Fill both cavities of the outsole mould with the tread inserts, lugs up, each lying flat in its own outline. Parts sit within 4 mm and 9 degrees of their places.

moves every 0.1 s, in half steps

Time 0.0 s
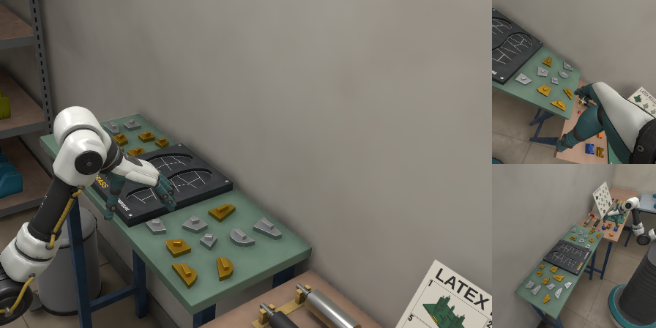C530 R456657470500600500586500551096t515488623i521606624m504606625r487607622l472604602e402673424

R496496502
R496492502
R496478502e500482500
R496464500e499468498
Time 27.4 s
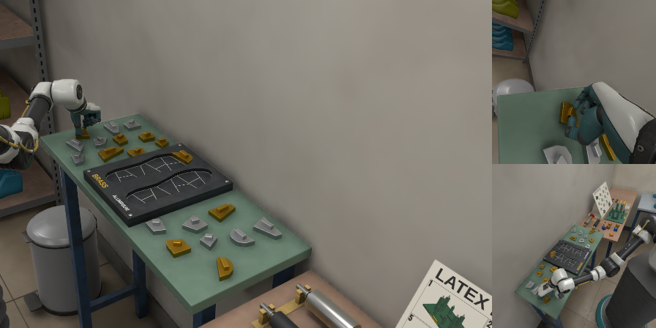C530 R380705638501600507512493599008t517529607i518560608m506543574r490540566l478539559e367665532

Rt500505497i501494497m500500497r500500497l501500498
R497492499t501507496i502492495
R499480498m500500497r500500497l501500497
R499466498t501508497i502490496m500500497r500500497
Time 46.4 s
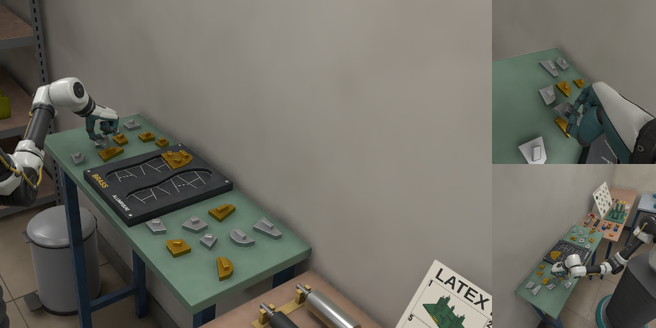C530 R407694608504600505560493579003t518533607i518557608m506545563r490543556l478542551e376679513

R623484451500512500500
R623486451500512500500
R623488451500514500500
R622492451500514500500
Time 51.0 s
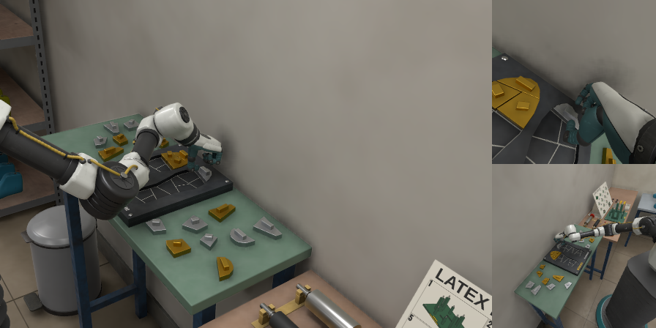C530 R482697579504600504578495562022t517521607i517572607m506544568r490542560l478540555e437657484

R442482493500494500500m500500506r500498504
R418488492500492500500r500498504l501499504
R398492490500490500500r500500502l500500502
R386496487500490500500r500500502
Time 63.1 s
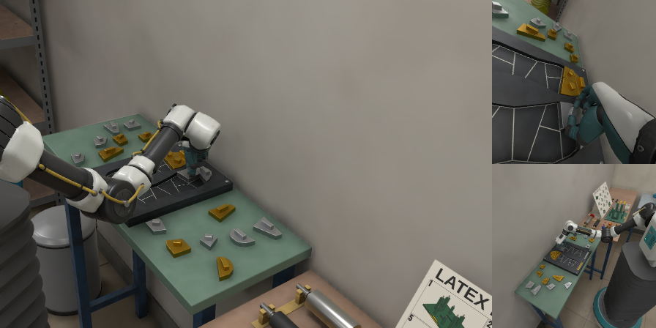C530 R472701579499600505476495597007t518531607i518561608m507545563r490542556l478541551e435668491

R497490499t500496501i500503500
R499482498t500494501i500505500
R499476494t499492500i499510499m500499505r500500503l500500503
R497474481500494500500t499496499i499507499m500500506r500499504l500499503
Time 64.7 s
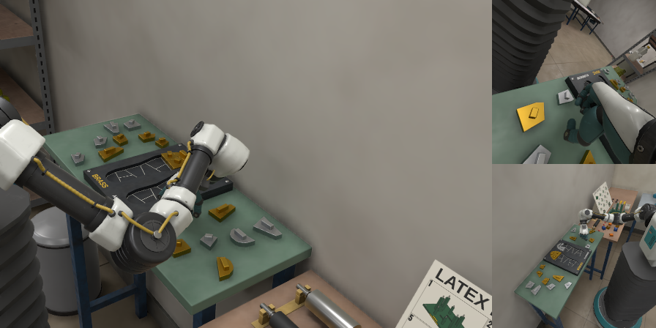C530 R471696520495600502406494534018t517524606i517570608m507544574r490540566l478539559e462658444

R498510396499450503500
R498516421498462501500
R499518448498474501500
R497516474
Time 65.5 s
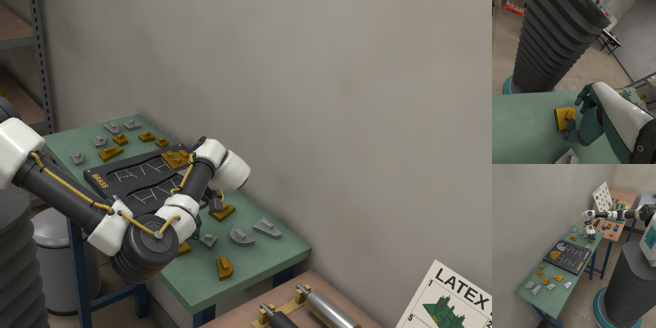C530 R471701502493600500400493505018t517524606i517570608m507544574r490540566l478539559e464653434

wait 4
R498498501
hold
hold
hold
R498504501500498500500t500505500i500495500
R498512501
R496518502500498500500i500495500
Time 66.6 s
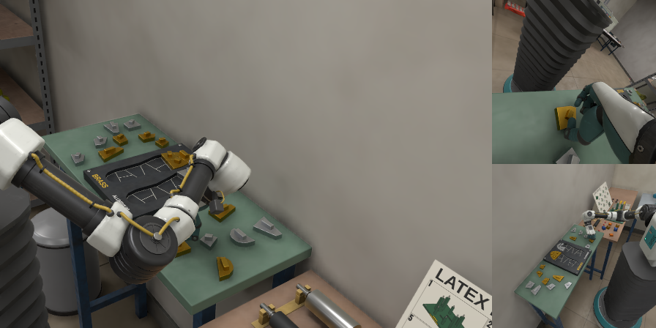C530 R471702502493600500400493505012t517527606i517566608m507544574r490540566l478539559e463654435

R498518501i501495500
R498512501t501501500i501495500
Rt500496500i500495500
R497500499t500499500i500499500
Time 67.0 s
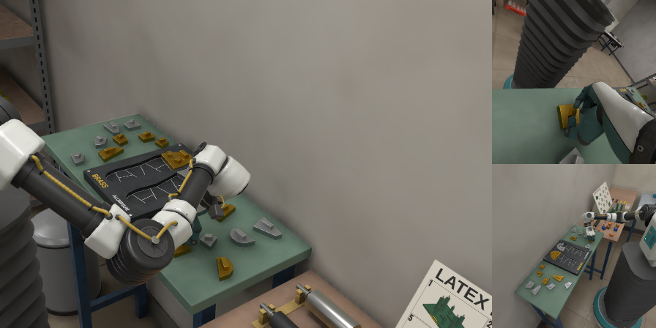C530 R471705502493600500400493504009t517528607i518561608m507544574r490540566l478539559e462657436

Rt500504498i500497498m500500499r500500499l501500499
Rt501509497i501494496m500500497r500500497l501500497
Rt501511496i502491495
Rt501509496m500500497r500500497l501500497
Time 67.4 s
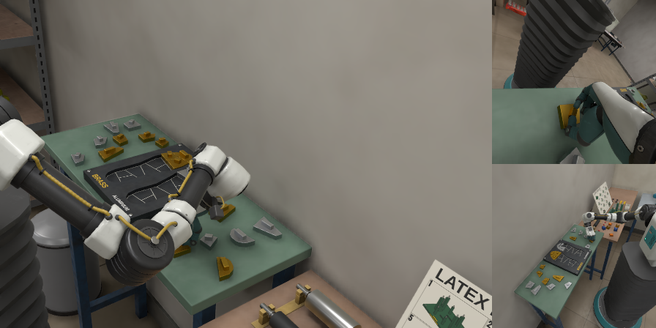C530 R471706502493600500400493504007t517530606i518561607m507544572r490540564l479539558e462657436

Rt501509496i502489495m500500497r500500497
Rm500500497r500500497l500500498
R498492501i502489495m500500497r500500497l500500498
R498482501
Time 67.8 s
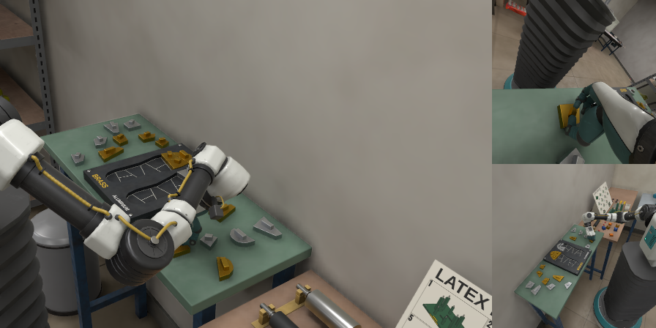C530 R471705502493600500400493504007t518531607i518561608m507544568r490540560l479540554e462657436

R498468501i502489494m500500497r500501497l500501498
R498454501
R495450507500504500500t500509495m500500497l500501498
R490456524500508500500m500501498r500501499
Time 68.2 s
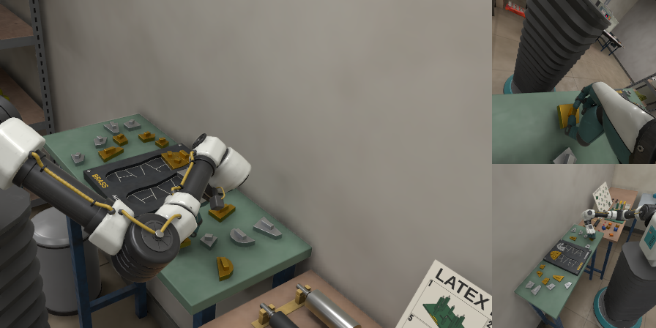C530 R471699503493600500400493505007t518531607i519560608m507544564r490541558l479541552e465652434

R483468548500518500500
R476480577500530500500
R469484601500542500500r499501499l500501499
R463484620500548500500
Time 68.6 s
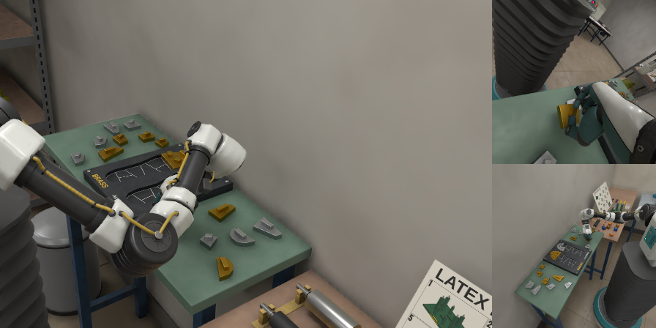C530 R468694516493600501403493523007t518531607i519560608m507545563r490542557l478541551e462658443

R461484629499552498500
R461486633499554498500
R461490633499554498500
R462492630502554499500
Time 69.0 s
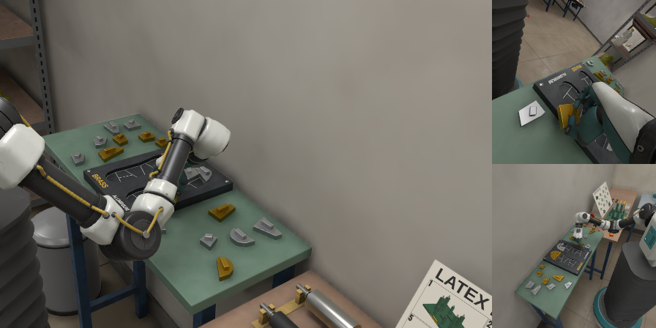C530 R462692538494600502415494552007t518531607i519560608m507545563r490542556l478542551e450669463

R459494630502554499500
R461496629501554497500
R461496629501554497500
R461496629501554497500
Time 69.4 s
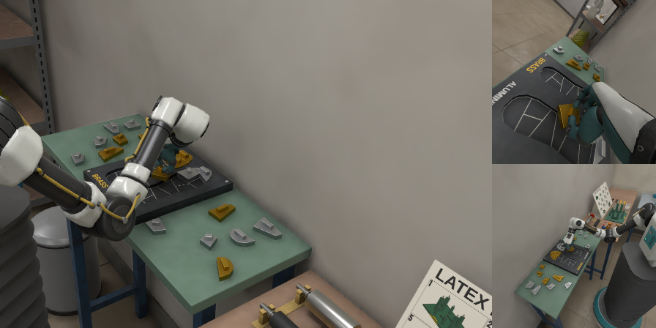C530 R455692564495600504439494579007t518531607i519560608m507545563r490542556l478542551e433672484

R462500621501552497500
R464504613501548497500
R471510589501538497500
R481512561501528497500
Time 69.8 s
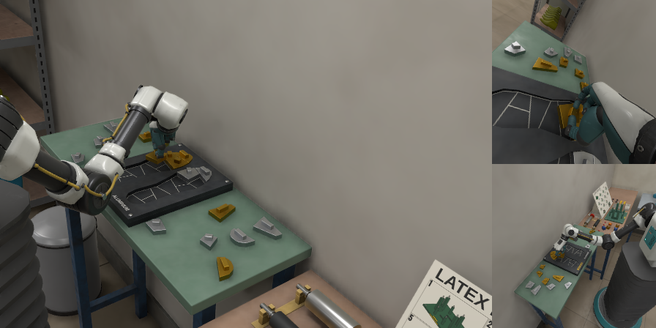C530 R448693588497600505469494595007t518531607i519560608m507545563r490542556l478542551e418668500

R490514535501516497500
R496512514501508497500
R498508501
R496504497
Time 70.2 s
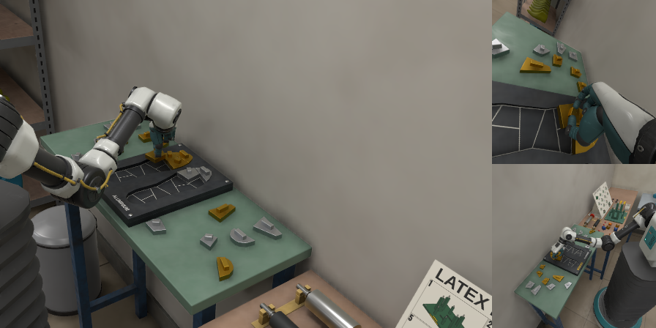C530 R446697595498600505479495598007t518531607i519560608m507545563r490542556l478542551e415667503

hold
R497498499
R497498499
hold
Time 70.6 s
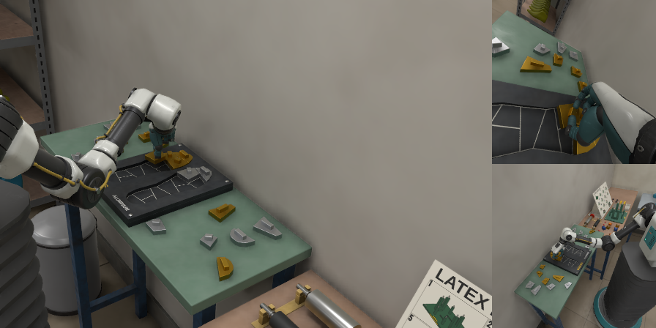C530 R446697595498600505478495597007t518531607i519560608m507545563r490542556l478542551e415667503

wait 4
R496494497
hold
hold
hold
R499496498
R501498497500498500500
R501500497
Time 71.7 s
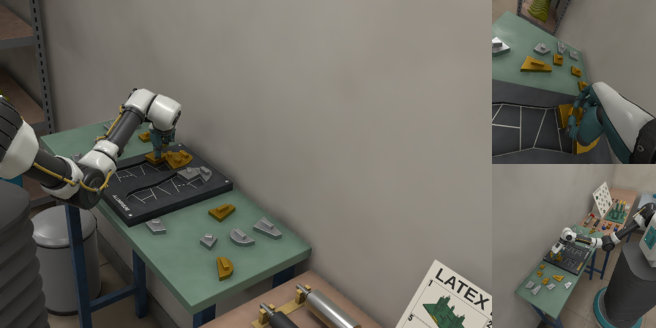C530 R446697595498600505478495597007t518531607i519560608m507545563r490542556l478542551e415667503

R499504498
R497506499
R496510497
R496508500
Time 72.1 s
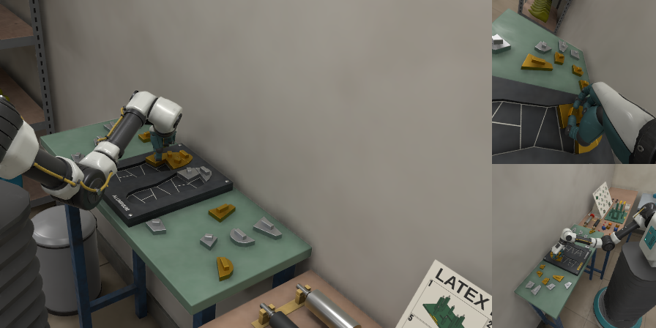C530 R446700595498600505478495597007t518531607i519560608m507545563r490542556l478542551e416668502

R497506504
R498500505
R497498504
R496498500
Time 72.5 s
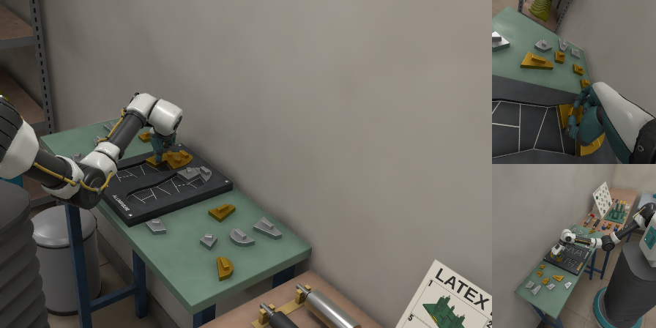C530 R446701595498600505478495597007t518531607i519560608m507545563r490542556l478542551e416667503

R497498499
hold
hold
Rt501507497i501492496r500501500
Rt500502499i500497499
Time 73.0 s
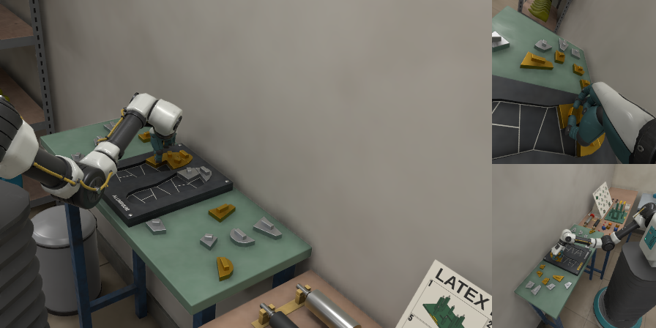C530 R446701596498600505478495597007t518531607i519561608m507545563r490542556l478542551e416667503

R496496497t500499500i500501500r500499500
R496492497t500496501i500503500r500499500
R496484497t500494501i500505500
R502476495498502501500t499490500i499512499m500499505r500500503l500498504
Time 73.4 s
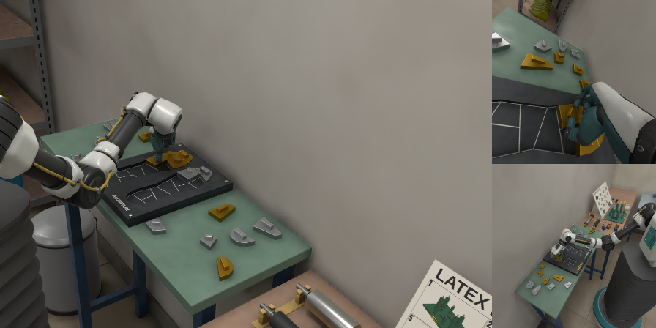C530 R446700595498600505478495597014t518526608i518565608m507545563r490542556l478542551e415667503

R525474491498514505500t499493500i498509499m500498507r500499504l500499503
R551476485499526510500t499497499m500499507r500499507l501498505
R567482481500534512500m500500506l501499503
R563486481501534511500t500501499r500500504
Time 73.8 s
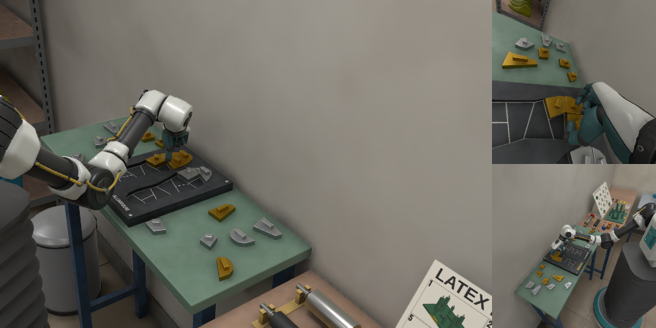C530 R455696593493600505492495600022t517521607i517573607m507543571r490540563l479539556e421667501

R539492488501522506500l500500502
Rm500500501r500500502
R497496499500502500500l500500502
hold
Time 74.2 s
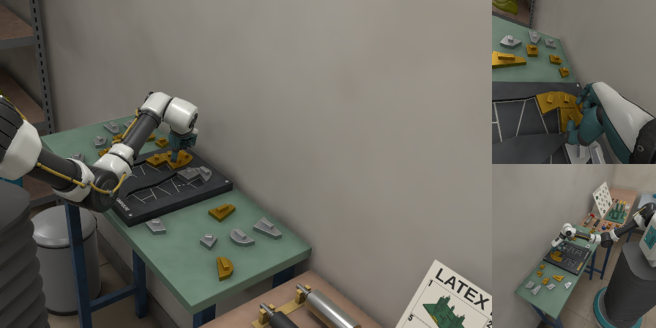C530 R460696592491599506502494600022t517521607i517573607m507543574r490540565l478539558e423667500

Rl501500502
B501502500
B503509500
B506520500
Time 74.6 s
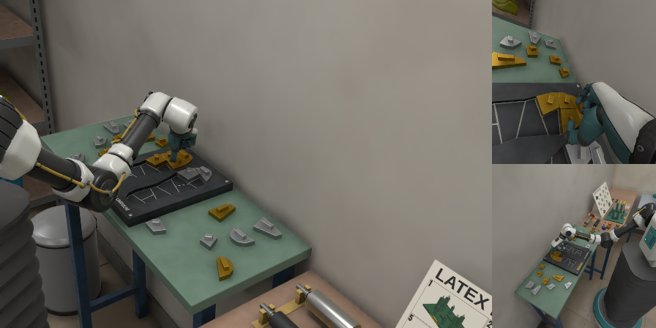C530 R459696592490599506503494600022t517521607i517573607m507543574r490540566l479539560e422667501

B510531500
B513541500
B516549500
B518556500
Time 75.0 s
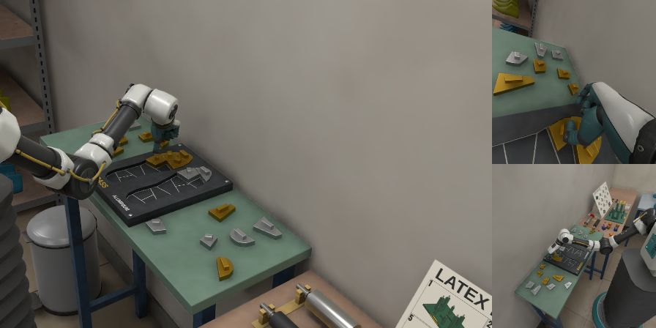C530 R446696603491599506503494600022t517521607i517573607m507543574r490540566l479539560e409667511

B520561500
B521564500
B522566500
B522567500
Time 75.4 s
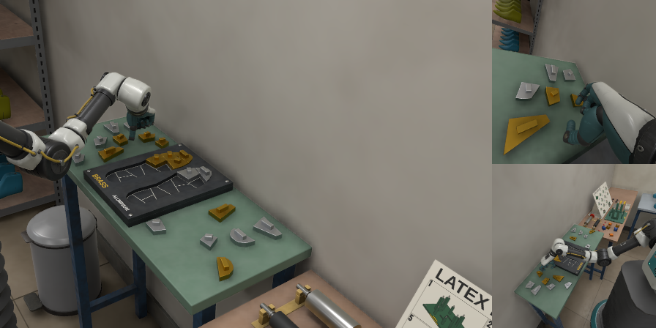C530 R422696623491599506503494600022t517521607i517573607m507543574r490540566l479539560e388667529

B521565500
B520562501
B518557501
B516550500
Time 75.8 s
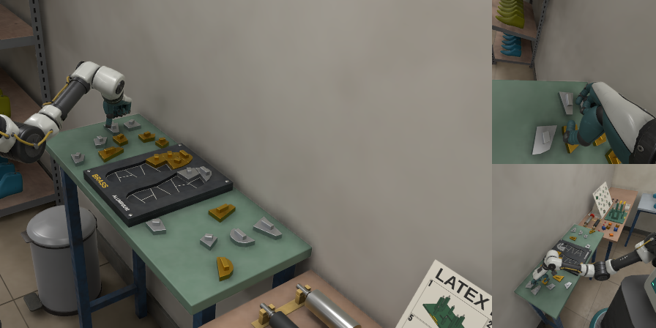C530 R403696639491599506502494600022t517521607i517573607m507543574r490540566l479539560e368667546

B513542500
B510532500
B507523500
B504512500
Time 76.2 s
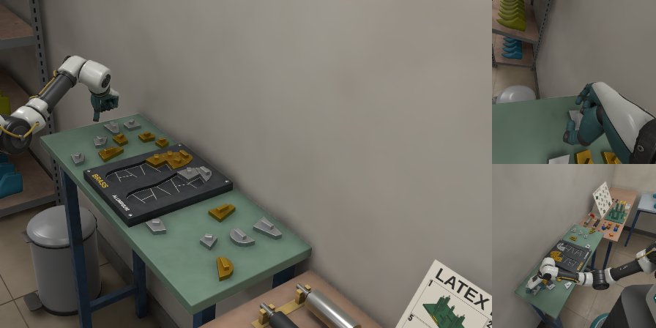C530 R391696648491599506503494600022t517521607i517573607m507543574r490540566l479539560e356667555

hold
hold
hold
hold
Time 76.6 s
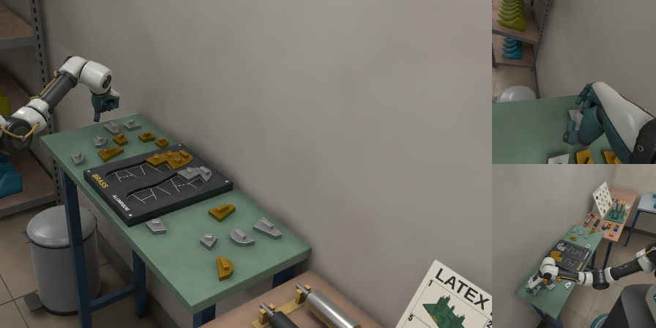C530 R392696648491599506503494600022t517521607i517573607m507543574r490540566l479539560e355667556

hold
R496496500
R507496496501506502500
R525496491500514504500
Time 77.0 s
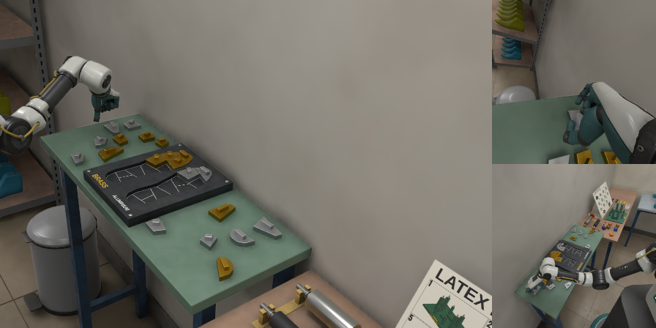C530 R392696648490599506505494600022t517521607i517573607m507543574r490540566l479539560e356667556

R547496486502524508500
R566496482501534511500
R580496479503544514500
R589496479506550515500
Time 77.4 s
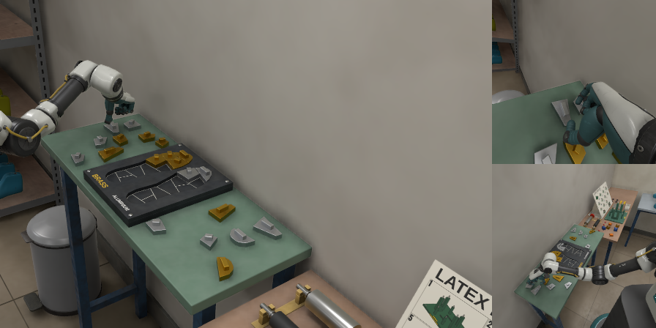C530 R406696645484598511530494595022t517521607i517573607m507543574r490540566l479539560e362666553

R592496477509552516500
R591498475508550514500
R585502476509546513500
R575508479508542511500
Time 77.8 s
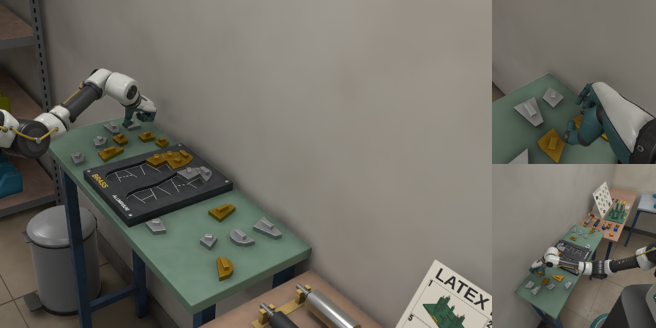C530 R424696641479595523559493580022t517521607i517573607m507543574r490540566l479539560e369665549

R553514485507532508500
R534516491505522504500
R515514494
R505510497
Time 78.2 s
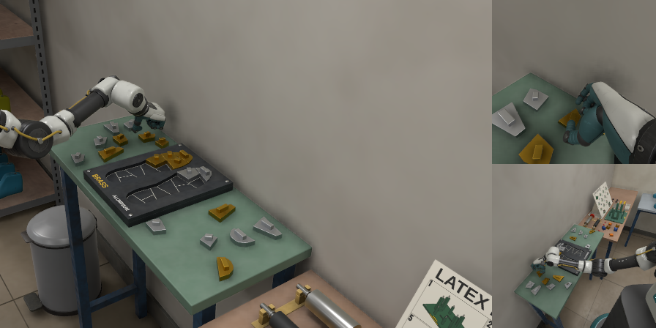C530 R431700639480594528570494571022t517521607i517573607m507543574r490540566l479539560e372664547

R497506499
hold
hold
R496496497
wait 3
R501498497t500505500i500495500
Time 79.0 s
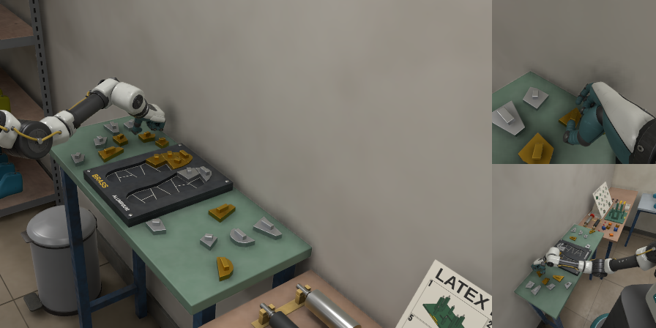C530 R431701639480594528570494572022t517521607i517573607m507543574r490540566l479539560e371665547

R503502496
R503506496i500495500
R499510498i500495500
R497514499t500501500i500495500
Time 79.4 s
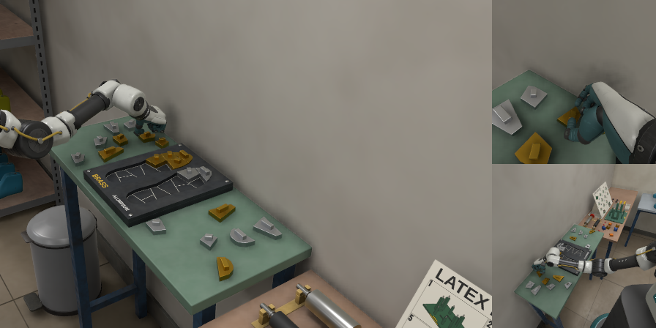C530 R431702639480594528570494572014t517526607i517567608m507543574r490540566l479539560e372664547

R496516500t501502500i501495500
R497512499t501503500i501495500
Rt500504500i500495500
Rt500504500i500495500
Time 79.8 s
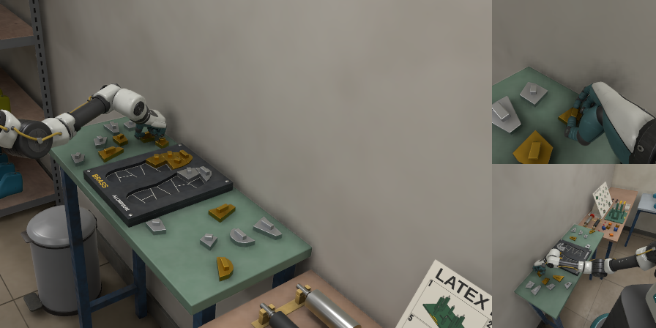C530 R431706639480594528570494572008t518529607i518561608m507543574r490540566l479539560e371665547

Rt500500499i500499499
Rt500503497i501496497m500500498r500500498l500500498
Rt501507496i502493495m500500497r500500497
Rm500500497l501500497
R497490499t500508497i501491496m500500497r500500497
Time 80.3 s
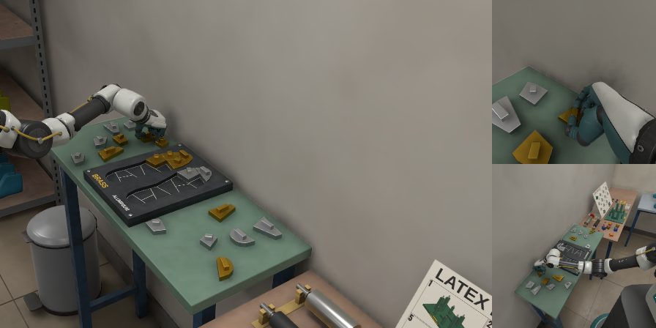C530 R432706639480594528570494572007t518531606i519561608m507543571r490540563l479539558e371665547

R496480497t500507497m500500497r500500497l501500497
R496466497m500500497
R496452497m500500497r500500497l500500498
R499450494502504499500m500500497l500500498
